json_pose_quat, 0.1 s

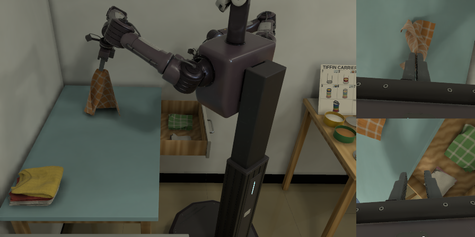R 421 -72 1052, 29 51 -81, 0 -85 -53, 30. L 643 268 1142, 23 18 -96, 76 -65 6, 2. Base. Camera -686 975 1868, 60 -56 -57, -66 -75 4
{"right": {"position": [0.421, -0.072, 1.052], "rotation": [0.275, -0.950, 0.042, -0.140], "gripper": 0.030}, "left": {"position": [0.643, 0.268, 1.142], "rotation": [0.032, -0.897, -0.418, -0.143], "gripper": 0.002}, "base": [0.000, 0.000, 0.000]}

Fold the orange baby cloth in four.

{"right": {"position": [0.424, -0.071, 1.051], "rotation": [0.324, -0.930, 0.077, -0.152]}, "left": {"position": [0.634, 0.256, 1.162], "rotation": [0.025, -0.897, -0.417, -0.143], "gripper": 0.000}}
